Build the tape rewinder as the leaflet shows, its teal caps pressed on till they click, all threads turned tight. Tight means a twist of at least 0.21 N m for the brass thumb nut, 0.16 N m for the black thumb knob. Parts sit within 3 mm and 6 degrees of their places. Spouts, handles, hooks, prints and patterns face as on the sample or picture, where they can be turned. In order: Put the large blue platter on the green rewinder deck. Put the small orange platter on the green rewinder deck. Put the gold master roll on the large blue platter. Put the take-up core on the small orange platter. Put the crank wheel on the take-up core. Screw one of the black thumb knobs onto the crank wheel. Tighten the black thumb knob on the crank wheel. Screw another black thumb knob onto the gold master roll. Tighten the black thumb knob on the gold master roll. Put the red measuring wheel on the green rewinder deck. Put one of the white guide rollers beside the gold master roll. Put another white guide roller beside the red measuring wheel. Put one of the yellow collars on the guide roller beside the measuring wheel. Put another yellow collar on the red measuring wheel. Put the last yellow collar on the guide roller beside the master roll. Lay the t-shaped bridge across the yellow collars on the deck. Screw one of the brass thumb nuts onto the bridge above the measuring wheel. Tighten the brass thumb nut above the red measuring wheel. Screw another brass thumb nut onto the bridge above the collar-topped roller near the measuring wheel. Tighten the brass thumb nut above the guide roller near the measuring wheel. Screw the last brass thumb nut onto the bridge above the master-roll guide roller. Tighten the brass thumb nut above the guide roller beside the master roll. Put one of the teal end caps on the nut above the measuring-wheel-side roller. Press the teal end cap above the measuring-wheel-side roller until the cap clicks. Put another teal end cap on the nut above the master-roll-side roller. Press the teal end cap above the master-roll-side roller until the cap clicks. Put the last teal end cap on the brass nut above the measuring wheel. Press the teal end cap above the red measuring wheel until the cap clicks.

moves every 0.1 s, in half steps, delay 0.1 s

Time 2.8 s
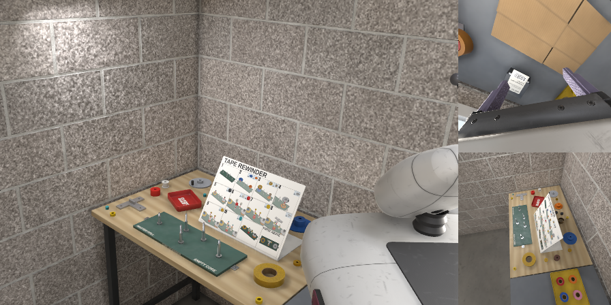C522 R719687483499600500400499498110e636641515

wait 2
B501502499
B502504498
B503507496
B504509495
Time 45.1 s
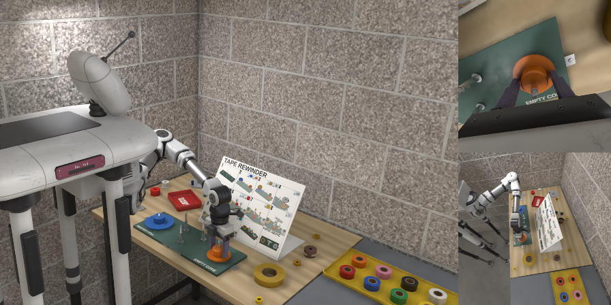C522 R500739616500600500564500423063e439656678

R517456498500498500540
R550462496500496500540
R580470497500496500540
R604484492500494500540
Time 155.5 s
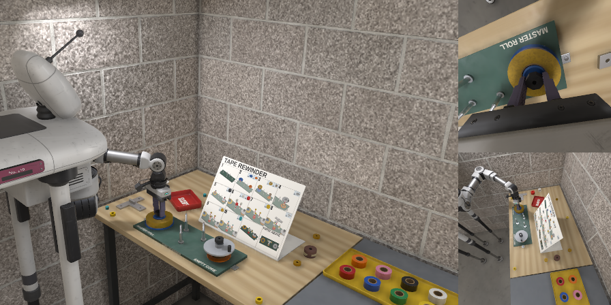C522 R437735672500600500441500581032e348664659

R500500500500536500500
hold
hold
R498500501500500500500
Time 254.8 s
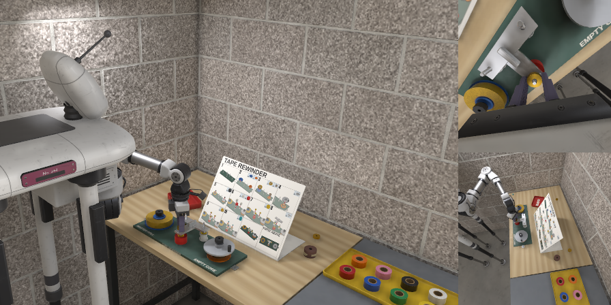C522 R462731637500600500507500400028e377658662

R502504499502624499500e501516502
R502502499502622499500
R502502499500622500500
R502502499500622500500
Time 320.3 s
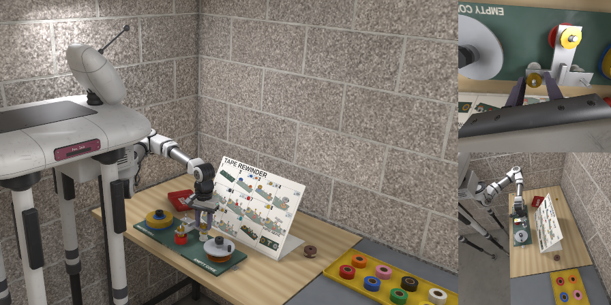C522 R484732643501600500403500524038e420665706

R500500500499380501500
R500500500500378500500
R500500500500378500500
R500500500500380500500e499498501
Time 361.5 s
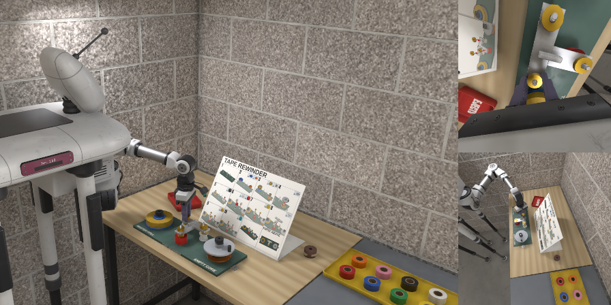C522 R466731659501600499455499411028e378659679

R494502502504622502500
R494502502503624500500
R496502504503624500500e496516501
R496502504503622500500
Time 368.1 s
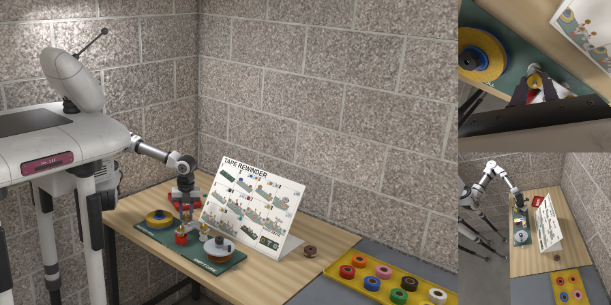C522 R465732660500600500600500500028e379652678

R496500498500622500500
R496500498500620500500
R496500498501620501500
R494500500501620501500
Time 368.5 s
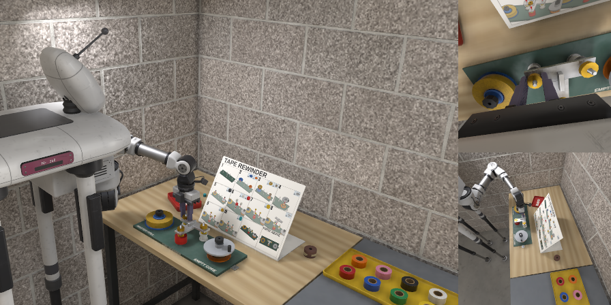C522 R466732660501600500567499426028e379655678

R494500500501622501500
R494500500501622501500
R493500501501620501500
R493500501503620500500
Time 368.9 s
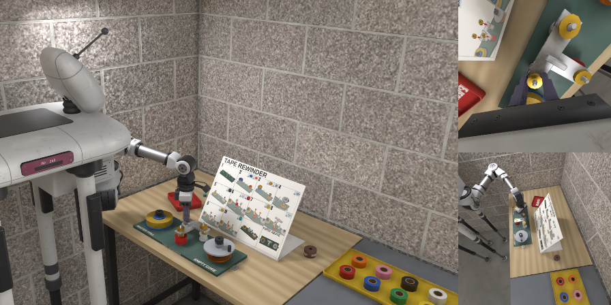C522 R466732660501600499480499402028e378658679

R494500502503620500500
R494500502503622500500
R494500502503620500500e500512500
R496500504503620500500
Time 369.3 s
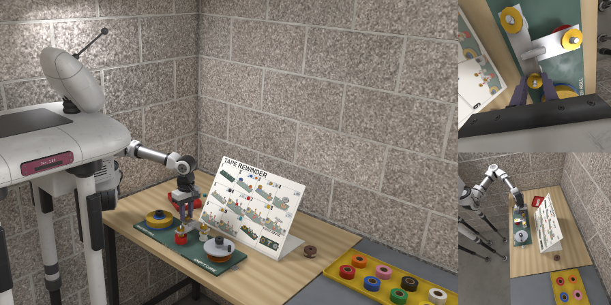C522 R466732659501600499414500449028e378661679

R496500504503620500500
R496500504504622499500
R496500504504622499500
R497500505503620500500
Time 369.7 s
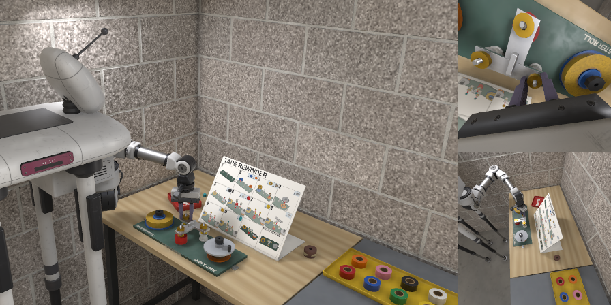C522 R465732659501600499404501529028e378662679

R497500505503620500500
R498500504503620500500
R498500504503620500500
R498500504503616500500e499514501
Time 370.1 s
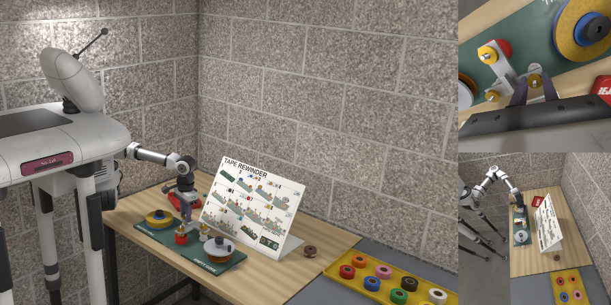C522 R465732659500600499457501590028e378664679

R498500504503604500500
R500500503501568499500
hold
hold
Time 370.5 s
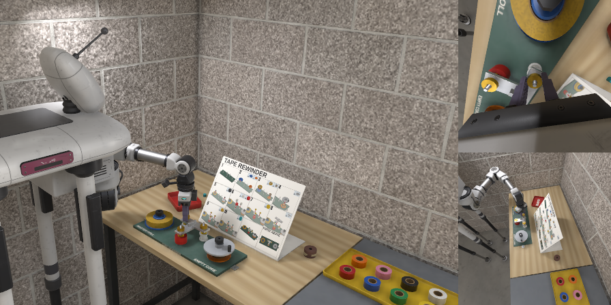C522 R465732660500600499505501600028e377666679

R499500501
hold
R499500501503500500510
hold
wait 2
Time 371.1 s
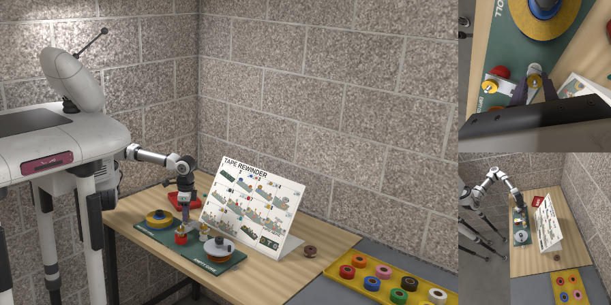C522 R465732660500600500506500600028e377666679

hold
hold
R500500500500476500500
R500500500500434500500
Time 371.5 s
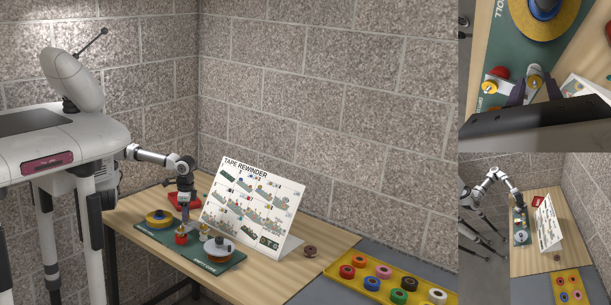C522 R465732660500600500505500600038e377665679

R500500500499398499500
R500500500499384499500
R500500500497380500500
R500500500499378501500
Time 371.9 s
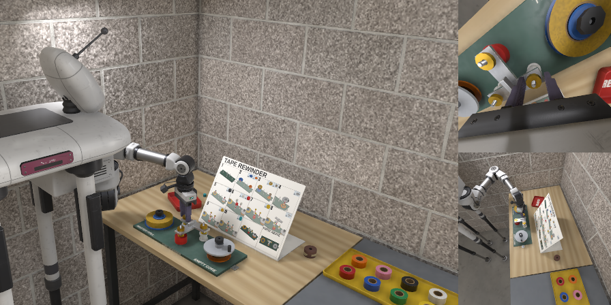C522 R465732660501600500433501574038e377664679

R501500501499378501500
R501500501500380500500
R500500500500380500500
R500500497500380500500e500498500
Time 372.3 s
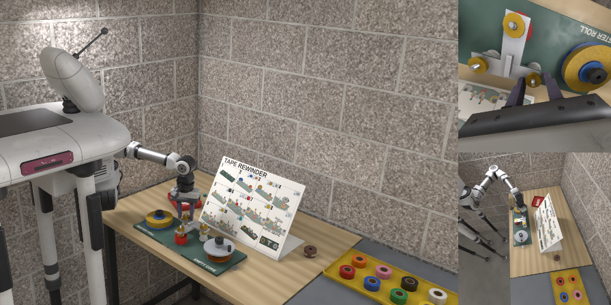C522 R465732660500600500400500500038e378661679

R501500499499380499500
R500500500499380499500
R499498501500378500500
R500500500500378500500
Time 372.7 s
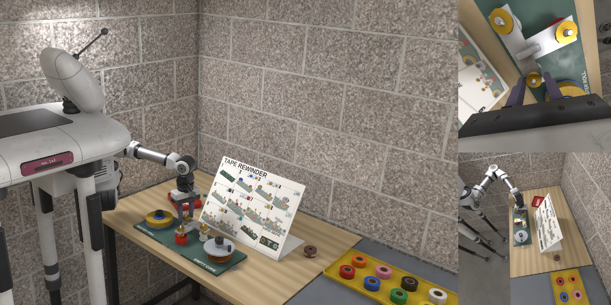C522 R465732660501600500425500434038e378661679

R501500499499380499500
R500500500497380500500
R500500500497380500500
R500500500500378500500e504490499
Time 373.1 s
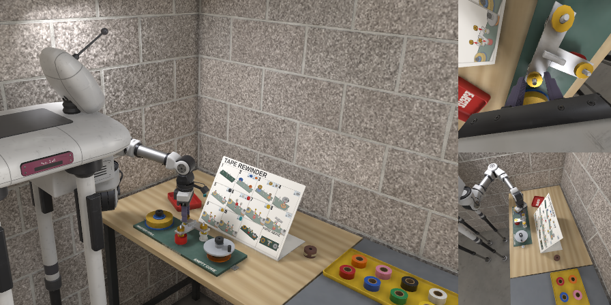C522 R465732660500600499509499400038e378657678

R500500500500380500500
R500500500500380500500
R501500501500380500500
R500500500500378500500
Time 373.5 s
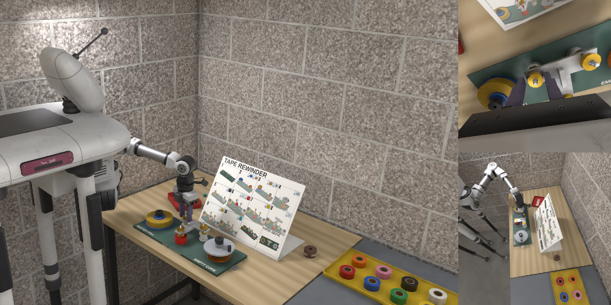C522 R465732660500600500573500432038e378656678

R500500500499378499500
R500500500499380499500e500490497
R500500500497380500500
R500500500499380501500
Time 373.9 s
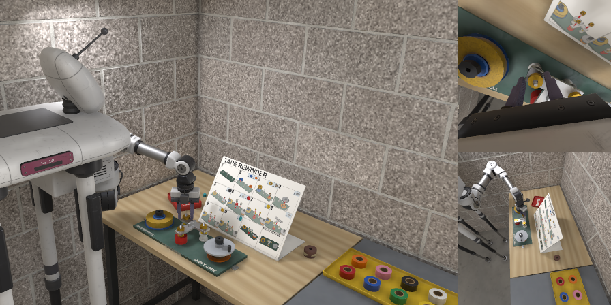C522 R465732660501600500598499518038e379652678

R500500500500382500500
R500500500500386500500
R500500500499412499500
R500500500500454500500
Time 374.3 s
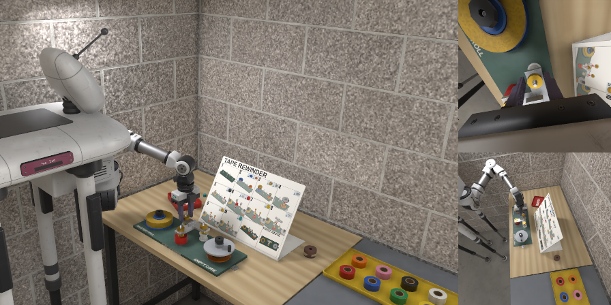C522 R465732660501600500559500580038e380648677

R500500500500486500500
hold
R500500500500500500462
hold
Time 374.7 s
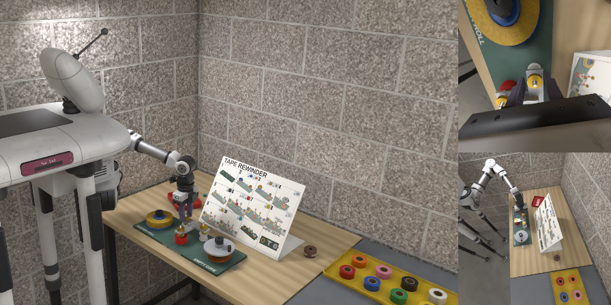C522 R465732660501600500554500584038e380648677

hold
hold
hold
hold
R500500500500524500500e500512503
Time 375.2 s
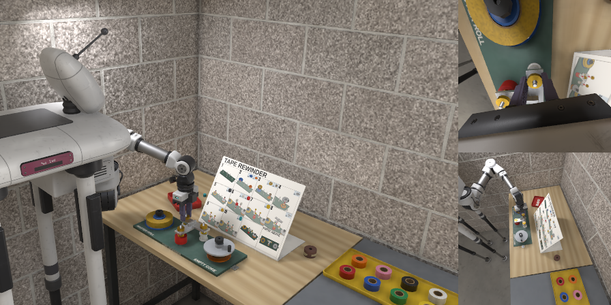C522 R465732660500600500554499584028e380648677

R500500500500566500500
R500500500500602500500
R499500501500616500500
R497500500501620501500
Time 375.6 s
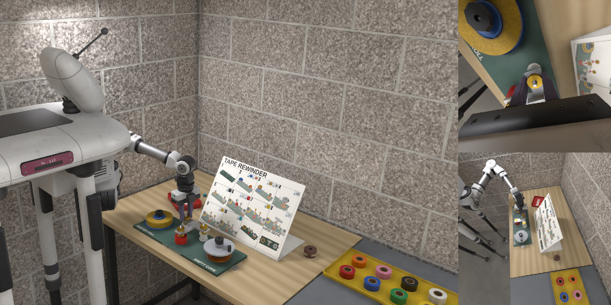C522 R465732660501600500587499549028e379651677

R497500500501620501500
R497500500501620501500
R497500500501620501500
R497500500501622501500e496518504
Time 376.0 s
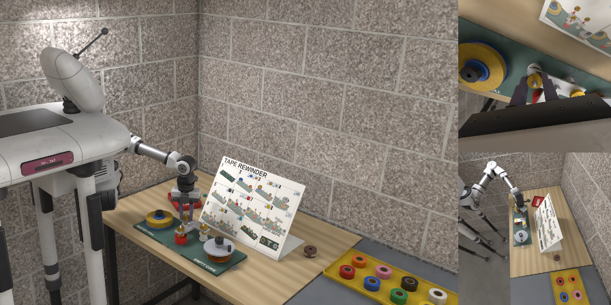C522 R466732660501600500595499469028e379654678

R496500498503622500500
R494500500501620501500
R494500500501620501500
R494500500501622501500
